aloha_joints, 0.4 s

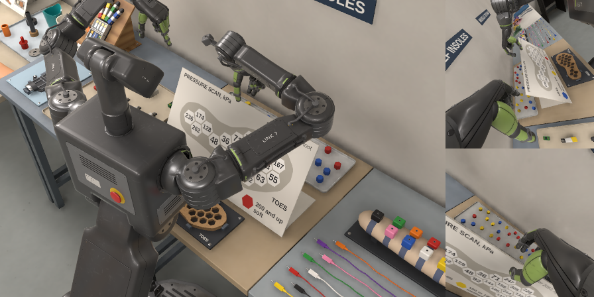R joints 102 27 -81 108 -103 99 -95, 451 -58 312, -18 1 -98, 98 -12 -18, 42, tips 15 19 124, 23 75 125, 6 75 125, -10 40 66, -22 39 60. L joints 85 57 -51 84 113 -101 -44, 463 291 370, 0 0 -100, -16 99 0, 60, tips 15 6 124, 15 -95 127, 6 -44 74, -10 -41 66, -22 -39 60. Torso joints 469. Base. Camera -578 -789 1373, 55 44 -71, 59 -80 -4
[1.486, 0.988, -0.886, 1.466, 1.975, -1.755, -0.774, 0.63, 0.015, 0.006, 0.124, 0.015, -0.095, 0.127, 0.006, -0.044, 0.074, -0.010, -0.041, 0.066, -0.022, -0.039, 0.060, 1.777, 0.479, -1.419, 1.893, -1.791, 1.729, -1.656, 0.43, 0.015, 0.019, 0.124, 0.023, 0.075, 0.125, 0.006, 0.075, 0.125, -0.010, 0.040, 0.066, -0.022, 0.039, 0.060, 0.469, 0.000, 0.000, 0.000]

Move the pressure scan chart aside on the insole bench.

[1.475, 0.976, -0.879, 1.442, 2.002, -1.807, -0.868, 0.63, 0.015, 0.006, 0.124, 0.015, -0.098, 0.126, 0.006, -0.043, 0.074, -0.010, -0.041, 0.066, -0.021, -0.039, 0.060, 1.778, 0.480, -1.419, 1.893, -1.791, 1.729, -1.656, 0.43, 0.015, 0.018, 0.124, 0.023, 0.075, 0.125, 0.006, 0.075, 0.125, -0.010, 0.040, 0.066, -0.021, 0.039, 0.060, 0.469, 0.000, 0.000, 0.000]
